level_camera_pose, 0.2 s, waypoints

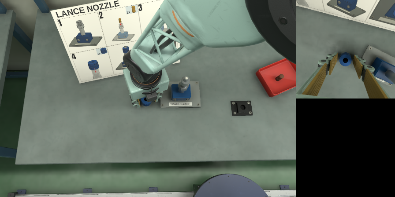R -6 864 264, 0 100 0, 95 0 32, 58. Camera 894, 0 96 30, 100 0 0
R498716316500600500595500532058

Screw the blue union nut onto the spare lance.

R498716316500600500595500532030
